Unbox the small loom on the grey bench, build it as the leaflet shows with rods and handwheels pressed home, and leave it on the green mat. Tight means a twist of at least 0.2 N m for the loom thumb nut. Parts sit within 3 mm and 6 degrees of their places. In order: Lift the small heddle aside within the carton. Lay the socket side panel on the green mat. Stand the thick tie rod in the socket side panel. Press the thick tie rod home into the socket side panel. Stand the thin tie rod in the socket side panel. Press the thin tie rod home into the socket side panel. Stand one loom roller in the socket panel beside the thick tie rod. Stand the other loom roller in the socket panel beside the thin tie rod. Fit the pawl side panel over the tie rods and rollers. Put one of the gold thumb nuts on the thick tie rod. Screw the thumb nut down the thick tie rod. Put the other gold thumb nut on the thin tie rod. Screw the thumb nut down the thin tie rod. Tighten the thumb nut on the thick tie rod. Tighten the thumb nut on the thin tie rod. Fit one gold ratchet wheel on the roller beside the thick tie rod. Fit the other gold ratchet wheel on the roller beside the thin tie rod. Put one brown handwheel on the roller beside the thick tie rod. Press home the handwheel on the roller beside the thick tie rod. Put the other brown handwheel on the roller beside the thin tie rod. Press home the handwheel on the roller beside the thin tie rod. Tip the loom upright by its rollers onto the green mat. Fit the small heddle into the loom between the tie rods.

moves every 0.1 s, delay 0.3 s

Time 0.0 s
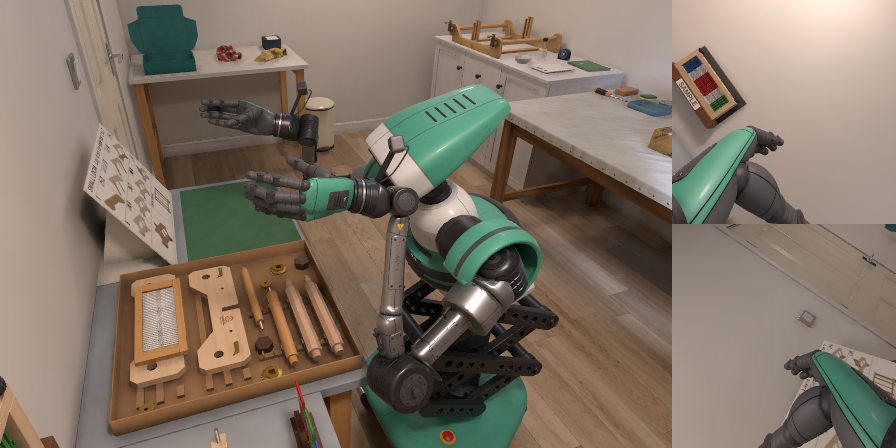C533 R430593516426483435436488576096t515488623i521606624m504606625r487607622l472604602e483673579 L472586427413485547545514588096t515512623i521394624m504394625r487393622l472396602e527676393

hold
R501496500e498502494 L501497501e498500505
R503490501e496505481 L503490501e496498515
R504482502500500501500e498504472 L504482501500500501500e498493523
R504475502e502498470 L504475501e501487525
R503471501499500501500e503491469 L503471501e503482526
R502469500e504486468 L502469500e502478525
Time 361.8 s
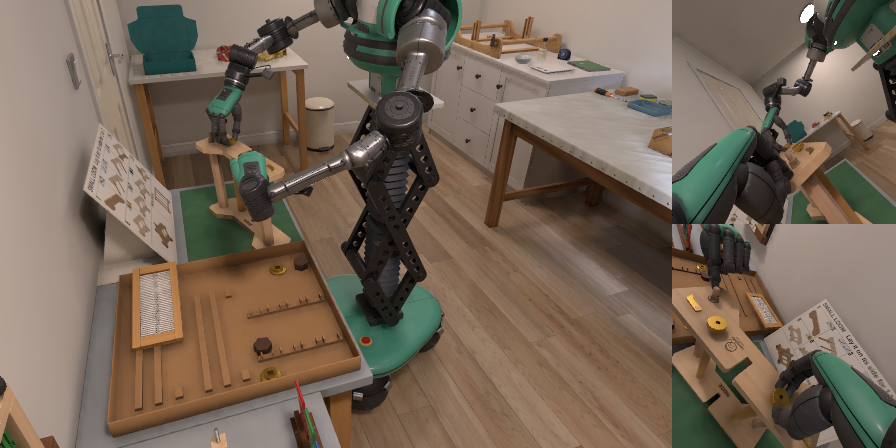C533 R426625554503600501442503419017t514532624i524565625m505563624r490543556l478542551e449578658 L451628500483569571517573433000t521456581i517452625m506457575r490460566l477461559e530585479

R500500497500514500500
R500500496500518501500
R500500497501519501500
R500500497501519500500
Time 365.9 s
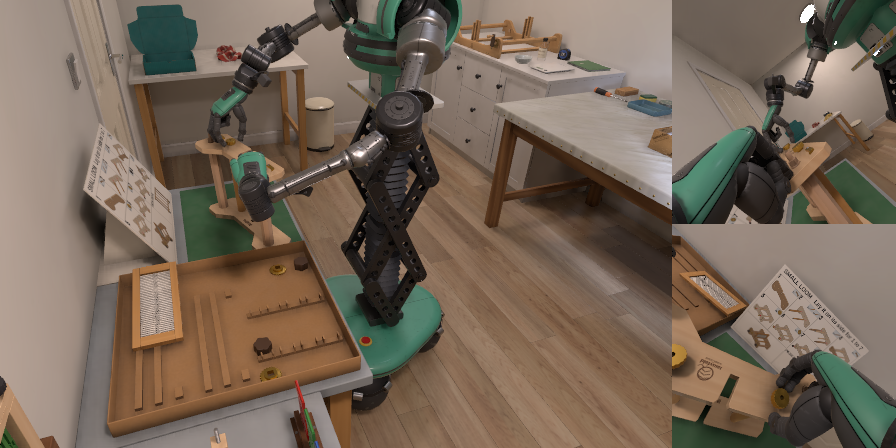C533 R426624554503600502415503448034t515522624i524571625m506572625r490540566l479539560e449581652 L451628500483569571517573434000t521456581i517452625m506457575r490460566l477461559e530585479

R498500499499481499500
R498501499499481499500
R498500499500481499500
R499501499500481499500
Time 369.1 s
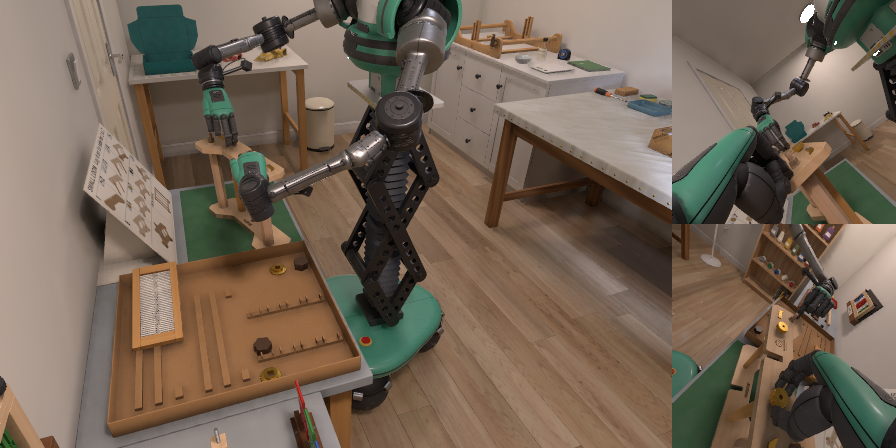C533 R425625554502600502533501406018t514531623i524565625m506563624r490540563l479539557e446575650 L451628500483569571517573434000t521456581i517452625m506457575r490460566l477461559e530585479

R500500499501517500500t504529488m499488495l500500498 Li503515493
R499500499501518500500t506530488r500501498l500501498e500496511
R499501498501518500500i497484494l500501498
R499500498500518501500
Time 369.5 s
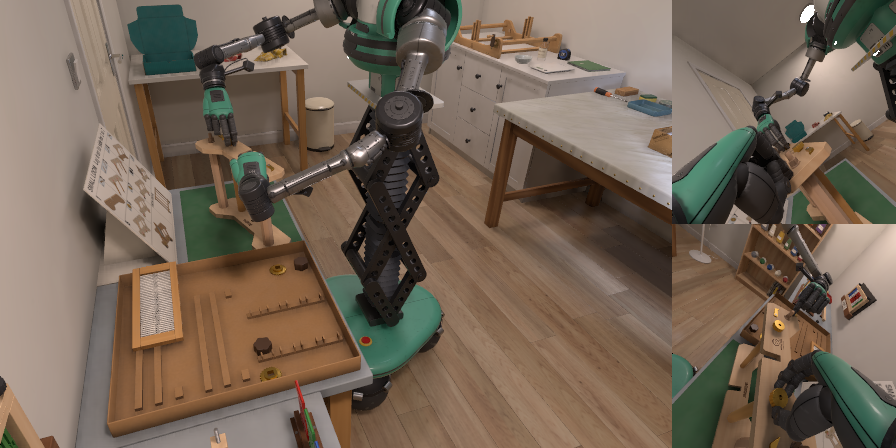C533 R425625554502600501521501402017t512531623i524564625m507563624r490540559l479540554e447575653 L451628500483569571517573434000t521456581i517452625m506457575r490460566l477461559e530585479

R499501499500518501500t512530487m499486494r499501499l500501499 Li504516492
R499500499500519500500 Li504517492
R498500499501519500500
R498500498501518500500t514530487r500501499 Li504516492
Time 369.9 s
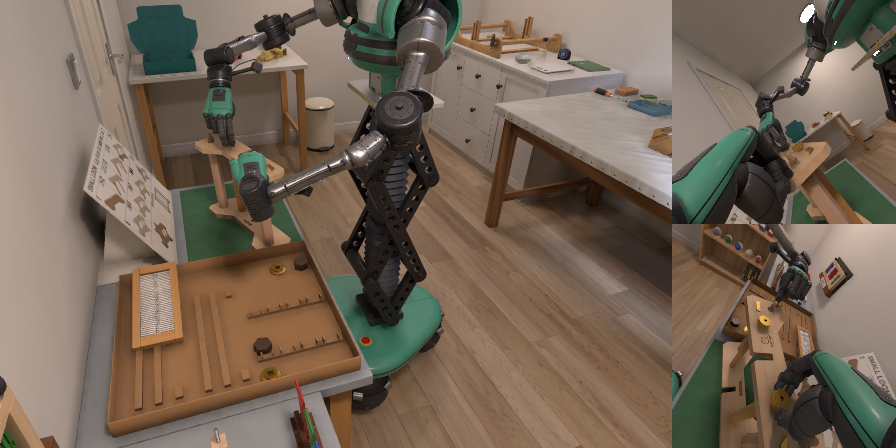C533 R425624554502600502497502400016t508532623i524563625m506563624r490541558l479541552e447575657 L451628500483569571517573434000t521456581i517451625m506457575r490460566l477461559e530585479

R498500498501511500500 Li504517492
R499501499500505500500
R499501499t515530487r500501499 Li504517492
Li504518492
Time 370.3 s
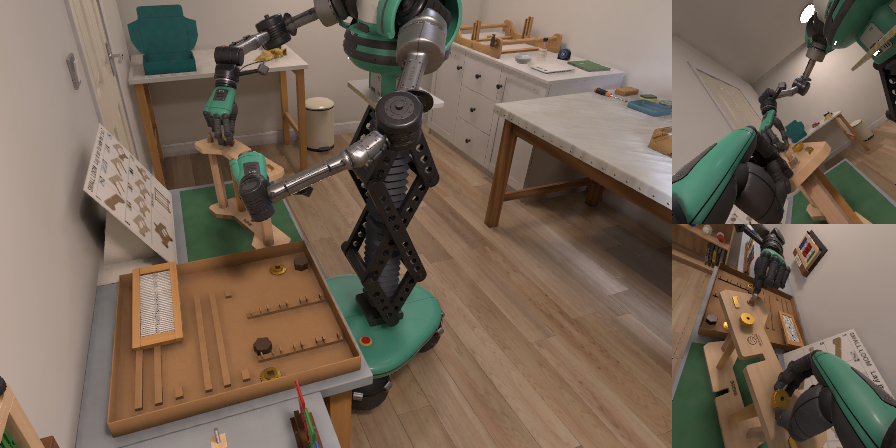C533 R425624554502600502473502404017t509531623i524562625m505564625r490542556l478541551e448575658 L451628500483568571517573434000t521456581i517452624m506457575r490460566l477461559e530585479

Li504517492
Li504518492
R499501498501499500500 Li504517492
R498501498501495500500 Li504516493
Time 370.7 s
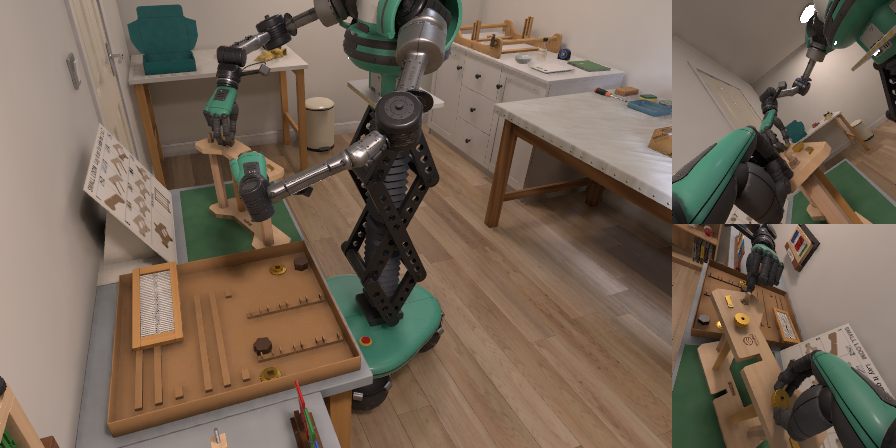C533 R425624554502600501471502404017t512531623i524563625m505564625r490543556l478541551e448575658 L451628500483568571517573434000t521456581i517452625m506457575r490460566l477461559e530585479

R498501498500491499500t509524491i497488496m500489495
R498501498500492499500t503508498i499496499m500496499
Rt499500500i501500500m500501500
Rt499499500i500501500m500502500 Li503515493
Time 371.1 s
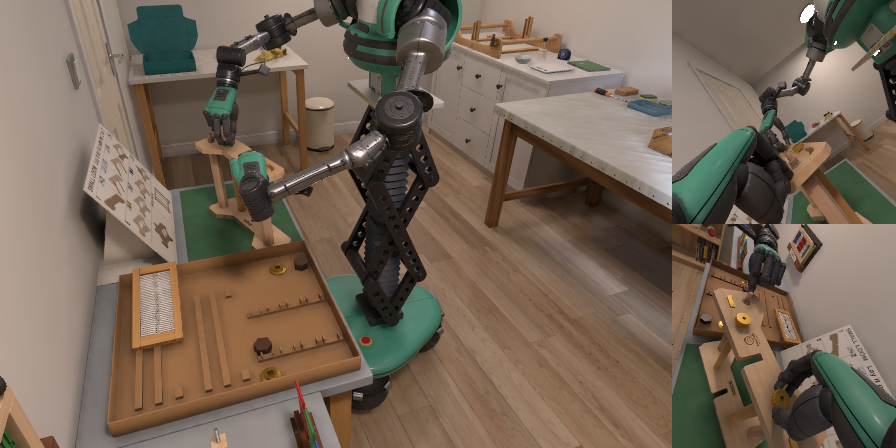C533 R425624554502600502476503403017t514531623i524563625m505563624r490543556l478541551e447575658 L451627500483569571517573434000t521456581i517453624m506457575r490460566l477461559e530585479

R499501499t499499500i500502500m500503500
Rt500499499i500502499m500503500
Rt500494500i500506500m500506501r500499501l500499501
Rt501494500r500499502l501498503
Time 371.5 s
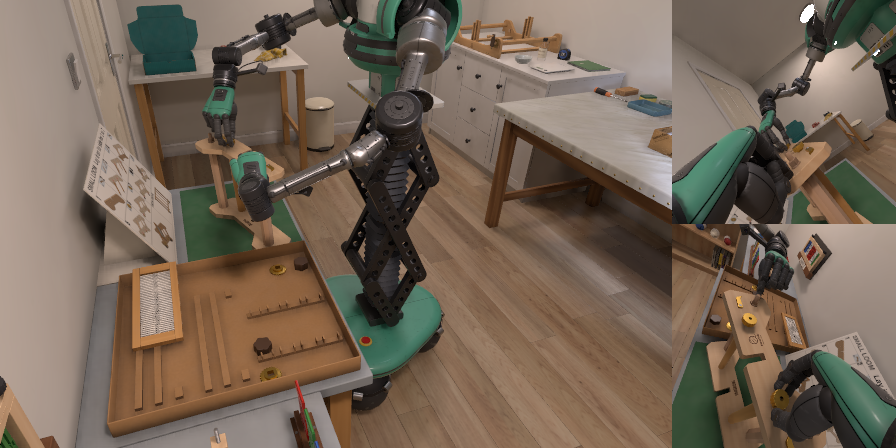C533 R425624554503600502481503402022t513528624i525565625m505565624r490543556l478541551e447575657 L451628500483569571517573433000t521456581i517452624m506457575r490460566l477461559e530585479

Ri499504501m501503501r500498506l500498505
Rt502499501m501501500r500499504l500499503
Rl500500502
Rr500500502l501500502
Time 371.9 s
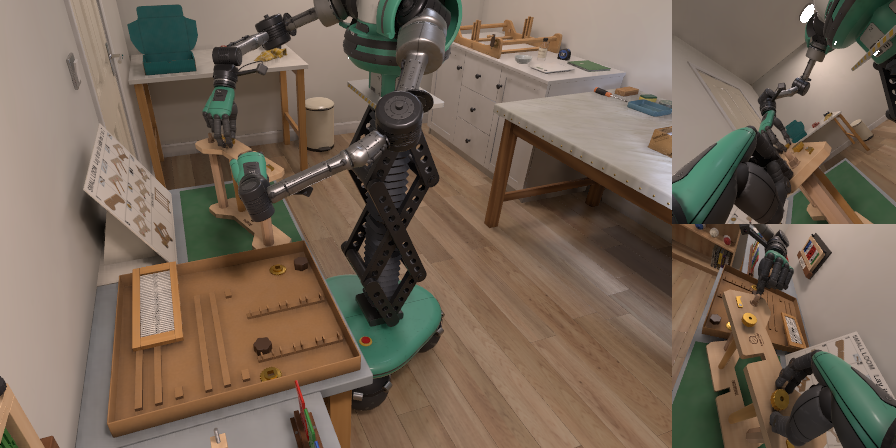C533 R425625554503600502481503402033t514522624i524571625m505571625r490541559l479539554e447575657 L451628500483569571517573434000t521456581i517452625m506457575r490460566l477461559e530585479

hold
Rr500500502
Rr500500502l500500502
R499501499500499500500r500500502
R499500499500493500500r500500502l500500502
R498500499499486500500r500500502
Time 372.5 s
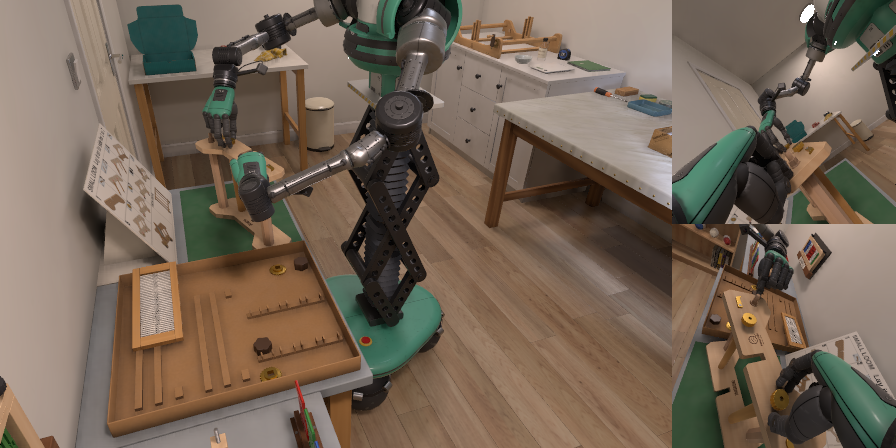C533 R425624554503600502481503402034t515522625i524571626m506571625r490541563l479539558e447575657 L451628500483569571517573434000t521456581i517452625m506457575r490460566l477461559e530585479

R498500498499482500500e497497495
R499501498499481500500
R499501499500481499500
R499500499500481499500
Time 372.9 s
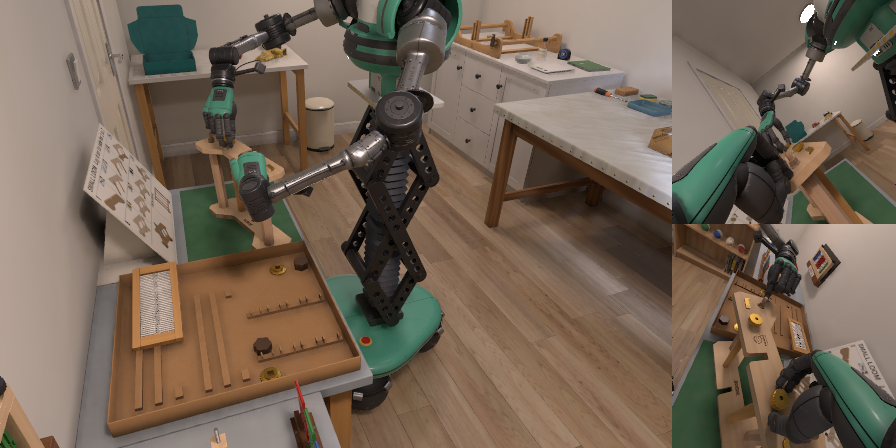C533 R425624554502600502497502400034t515523625i524571626m506571625r490541566l478539560e447574656 L451628500483569571517573434000t521456581i517452625m506457575r490460566l477461559e530585479

R498500499500481499500
R499501498500482499500
R498501499500489500500
hold
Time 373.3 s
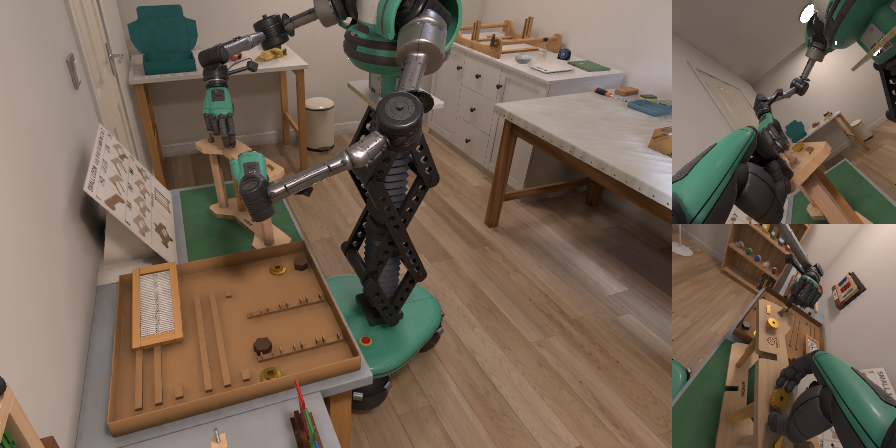C533 R425624554502600502524501403034t515523625i524571626m506571625r490541566l478539560e446574652 L451628500483569571517573434000t521456581i517452625m506457575r490460566l477461559e530585479

R498500499500499500500
hold
hold
Rt500504500i500496500m500497500
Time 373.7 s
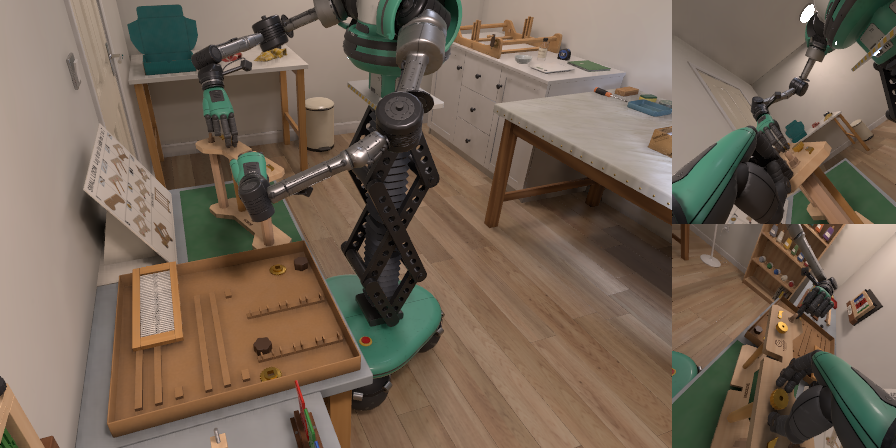C533 R425624554502600502534501406034t515523625i524571626m506571625r490541566l478539560e446574650 L451628500483569571517573434000t521456581i517452625m506457575r490460566l477461559e530585479

R499501498500501500500t500506500i500494500m500492500
Ri500494500m500490500
R499502499501502500500t500505500i500493500m500495500
R499501499501507500500t500501499i500498499m500500499 Li504517493
R499501499500512500500t501514496i499493498m500495498r500500499l500500499
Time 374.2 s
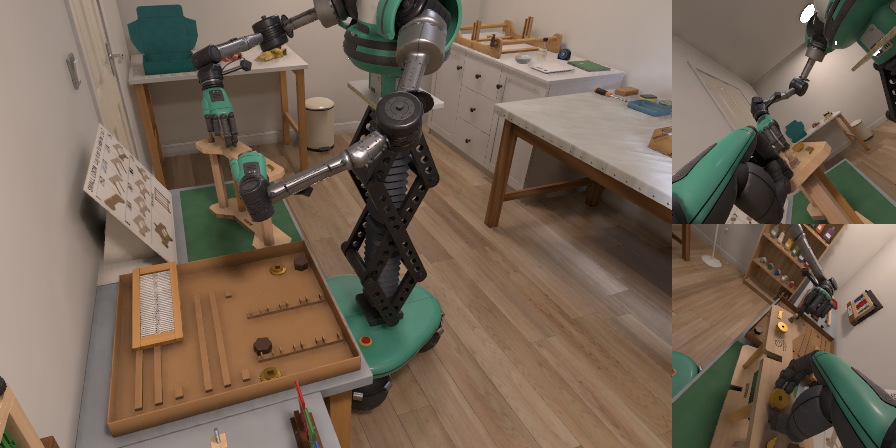C533 R425624554502600501533501406024t515527625i524567626m506566625r490541566l478539560e446575650 L451628500483569571517573434000t521456581i517452625m506457575r490460566l477461559e530585479

R499501499500516500500t503526490i498488495m500489495r500500497l501500497
R499501499500517500500t503526491i498487496
R499500499501517500500t504523492m499488495r500500497l501501497e500495510 L501511500i504516493
R499500498501516500500t506526490i497486495m499487494r500500497
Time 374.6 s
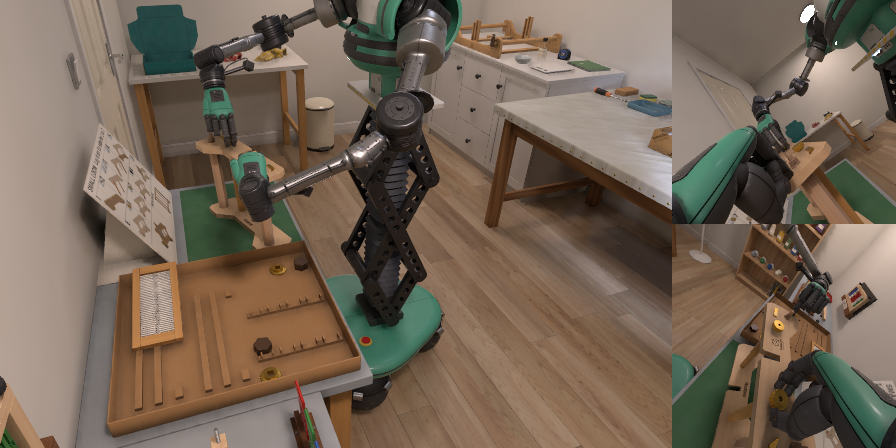C533 R425625554502600502522501403019t514529624i524564625m506563625r490541565l478539559e446575653 L451628500483568571517573434000t521456581i517453624m506457575r490460566l477461559e530585479

R499500498501517500500t507523492i497487496m499488495r500500497l500500498
R499501498500516501500t508524491r500500497l500500498 Li503514494
R499500498500510501500t510527490i497485495m500487495l500500498
R499500498500504500500t511530488i497484494m500486494r500501497l500501498
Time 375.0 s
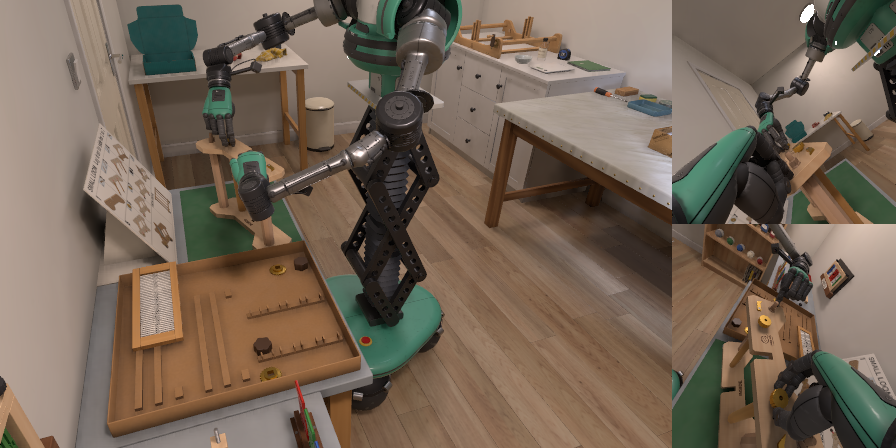C533 R425625554503600502499502400017t511531623i525564625m506562625r490541561l479540556e446573656 L451627500483569571517573434000t521456581i517454624m506457575r490460566l477461559e530585479

Rt512532486i496483493m499486493l500501498 Li503513494
Rl500501498
Rt513532486i496483494r499501498
R499500499500495500500 Li503513494
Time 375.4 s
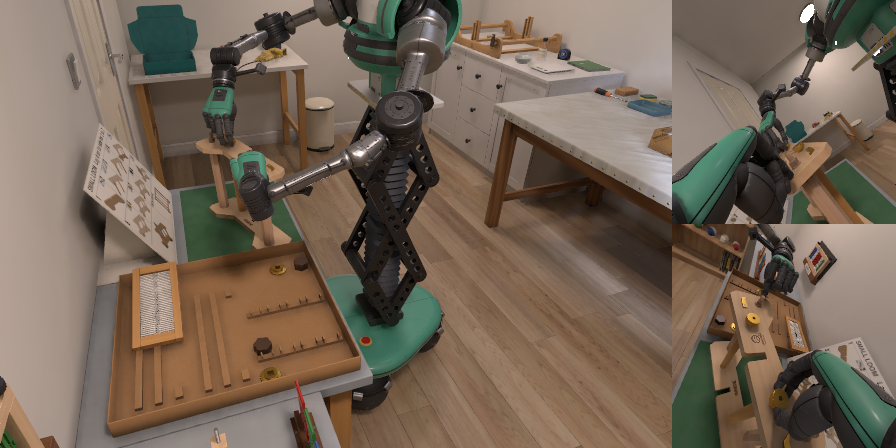C533 R425625554502600501487502401016t510531623i525563625m507561625r490541558l479540553e447574657 L451627500483569571517573433000t521456581i517454624m506457575r490460566l477461559e530585479

R499500499500490500500t510525491i498487496m500490496 L501511500i503512495
R499500498500491499500t503508498i499495499m500497499r500500501 Li502512495
Rt498499500i499500500m500501500r501499501
Rt498499500i499501500m500502500 Li502512495
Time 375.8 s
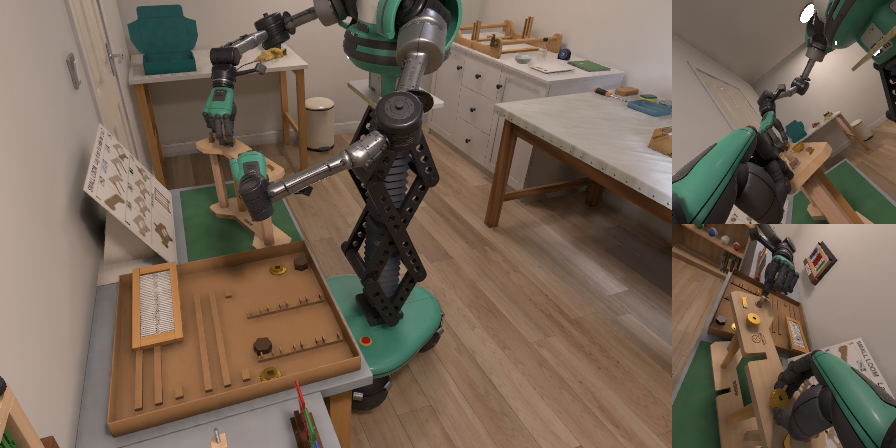C533 R425625554502600501492502400016t512531623i524564625m505561624r490542556l478541551e447574657 L451627500483569571517573433000t521457581i517454624m506457575r490460566l477461559e530585479

Rt499499500m500502500 Li500512495
Rt500499499i500502499m500502500 Li500512495
Rt501495499i500505499m500506500r500500501l500499501
Rt503493500i500507500m501507501r500498503l501498503
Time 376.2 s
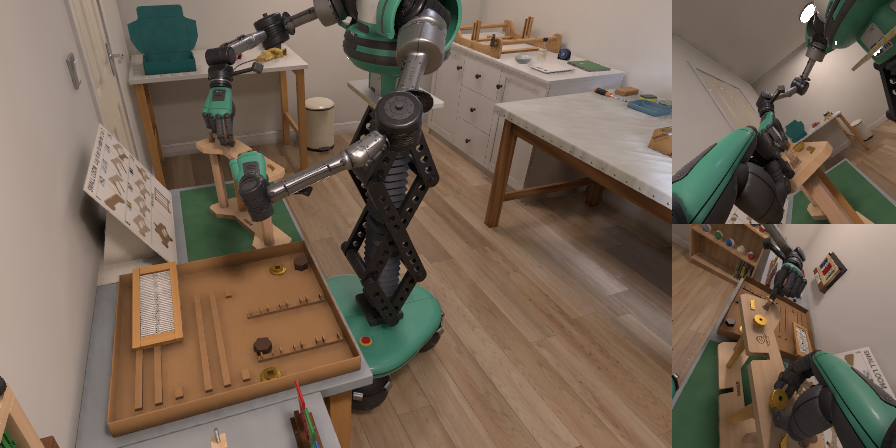C533 R425624554503600501498502400021t510528624i524565626m505562624r491541557l478541551e446574656 L451627500483569571517573434000t521456581i520453625m506457575r490460566l477461559e530585479

Rt503495501i500504501m501506501r499499506l500499505
Rt503498501i500501500r499500504l500499504
Rr500500502 Li493511495
Rr500500502l500500502 L502510500
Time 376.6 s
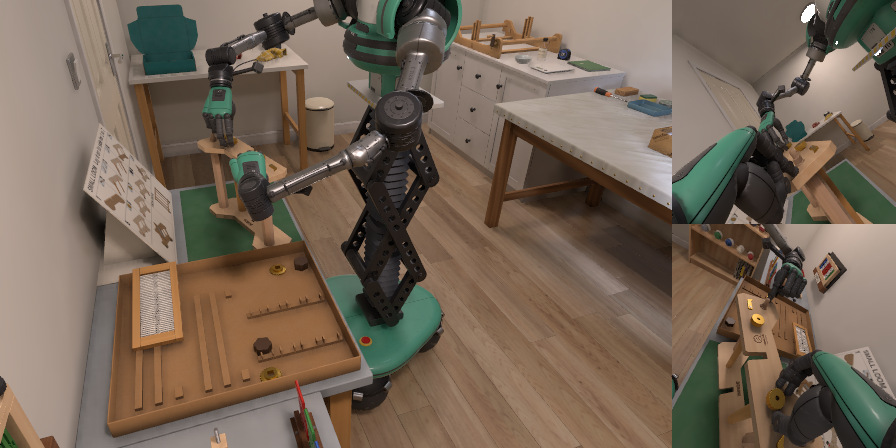C533 R425624554503600501497501400032t512523624i524571625m505569625r491540559l479539553e446574656 L451627500483569571517573434000t521456581i526453625m506457575r490460566l477461559e530585479

Rr500500502l501500502
Rr500500502 L501510500
Rr500500502l500500502
R499500499501499500500 Li499512494
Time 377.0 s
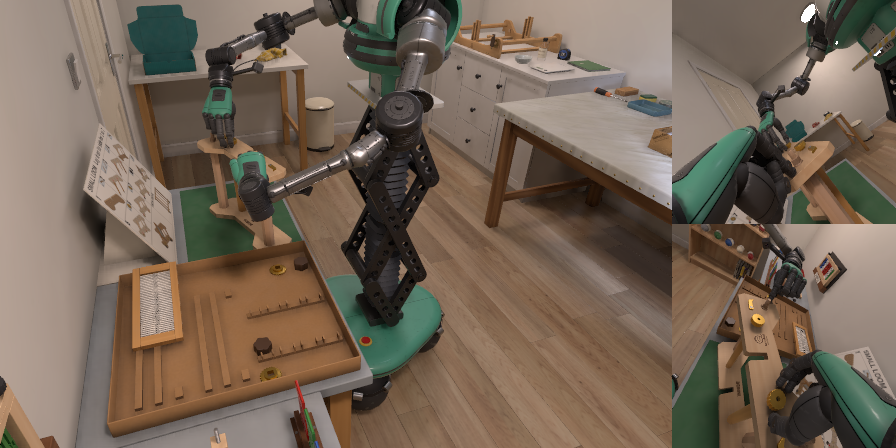C533 R425624554503600502497502400034t514522624i524571625m506571625r490540563l478539557e446574656 L451627500483569571517573434000t521456581i521452625m506457575r490460566l477461559e531585479

R498500499500493500500l500500501 Li499512494
R498500499500487500500 Li496511495
R498501500500483500500 Li493508496
R499501499500482500500
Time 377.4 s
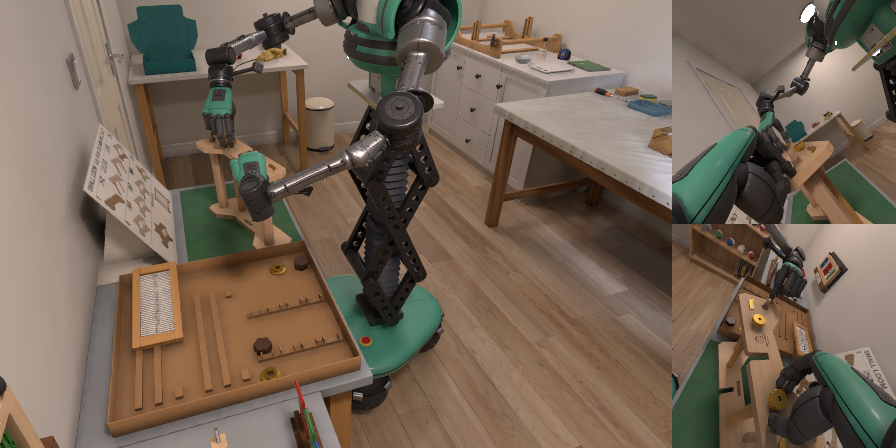C533 R425624554503600502501502400034t514522624i524571625m506571625r490540566l478539560e446573656 L451627500483569571517573434000t521456581i526454624m506457575r490460566l477461559e530585479

R499500498500482499500 Li502511495
R499500499500484499500
R498500500500490500500 L500510501
hold
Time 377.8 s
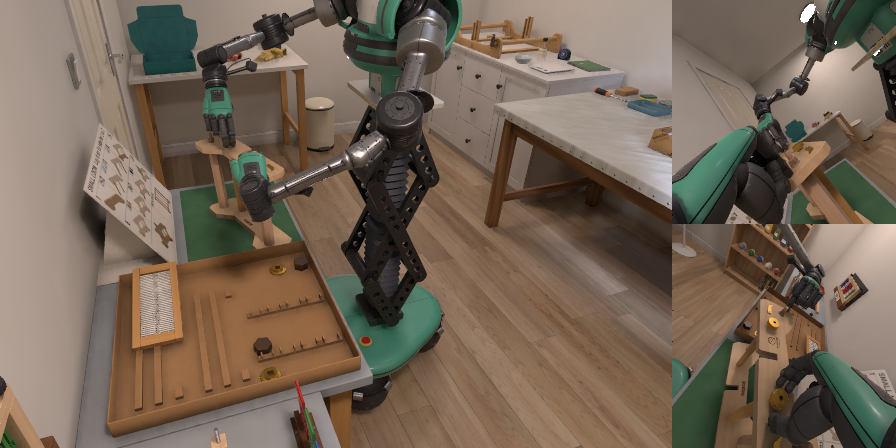C533 R425624554502600502525502403034t514522624i524571625m506571625r490540566l479539560e446574652 L451628500483569571517573433000t521456581i517450625m506457575r490460566l477461559e530585479

R499500499 Li502513494
hold
Rt501503500i500498500m501497500 Li503514494
R499501499500500499500t501509500i500493500m501492500
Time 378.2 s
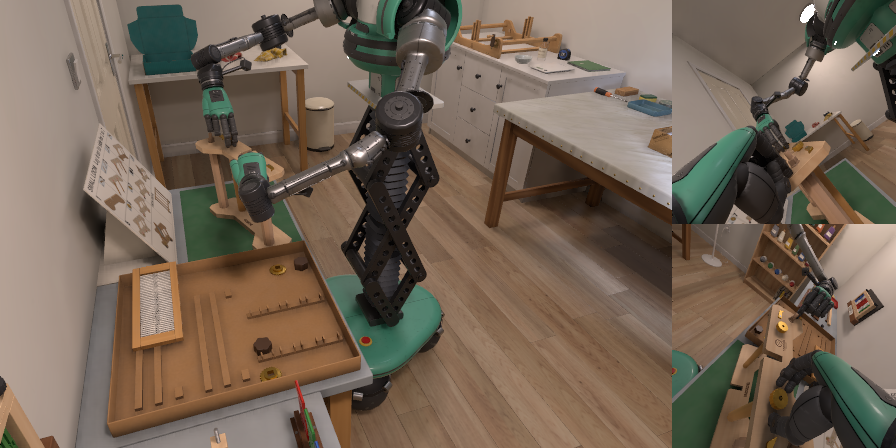C533 R425624554502600502534501406034t514522624i524571625m506571625r490540566l479539560e446574650 L451628500483569571517573434000t521456581i517450625m506457575r490460566l477461559e530585479

R498502499t500504500i500497500m500498500 L501511501i502515494
Rt501509498i499496499m499496498r500500499l500500499 Li497514494
R499501499500501500500t502520493i498491497m499491496r500500497l501500497 Li495517493
R500500499500508500500t503531487i498485495m499485493 L501510500i496517493
R500500498500515500500t504530488i498484495m500487495r500500497l501501497e500497512
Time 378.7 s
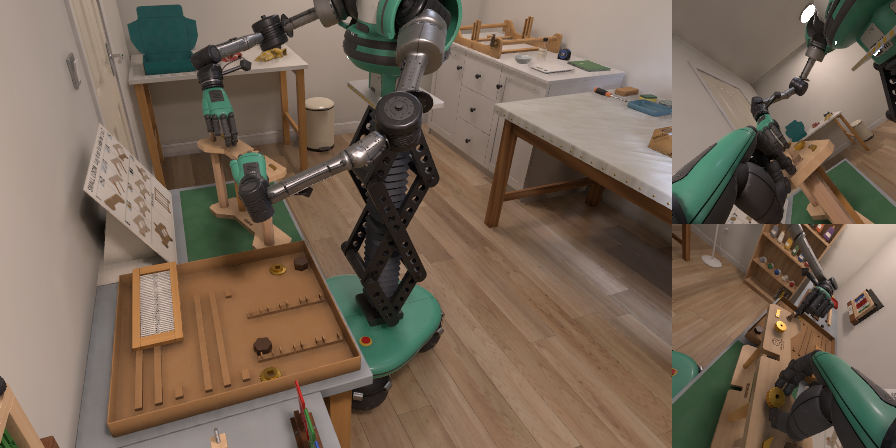C533 R424625554503600502534501406024t515528624i524567625m506566625r490540566l478539560e446574650 L451628500483568571517573434000t521456581i526448626m506457575r490460566l477461559e530585479

R500500498500519500500i498482495m500493498r500500497 Li504518493
R500500498500520500500t507527489i497480493m500497500r500500497l500500498
R501500498500520500500t509527488i497478492m500498500r500500497l500500498 Li503517493
R501500497501520501500t510527488i496477492m500496499l500500498 Li504514494
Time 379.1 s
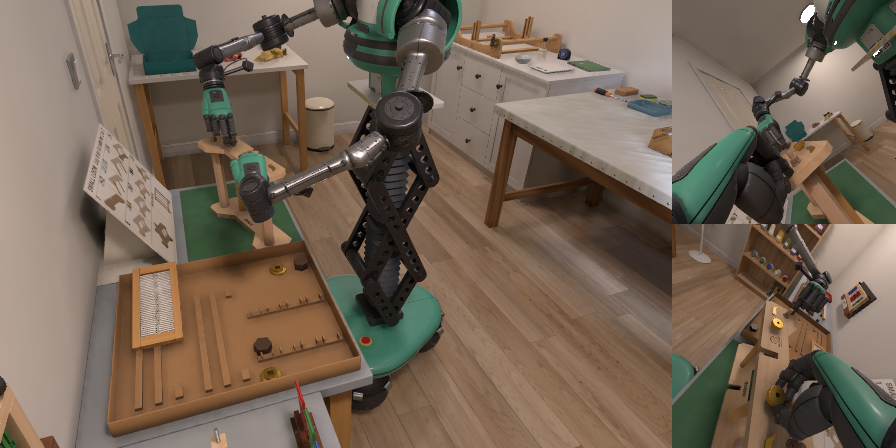C533 R424625554503600502521501402009t512535622i524566625m506552620r490540562l479540556e446573654 L451628500483568571517573434000t521456581i520450625m506457575r490460566l477461559e530585479

R500500497501520501500t511526489r500501497l500501498
R500500497501520500500t512524491i496482495m500498500l500501498 L501511500
R500501498501521500500t503511496i499495499m500496499
R500501499501520500500t500486505i501507503m500507504r500499506l500499505
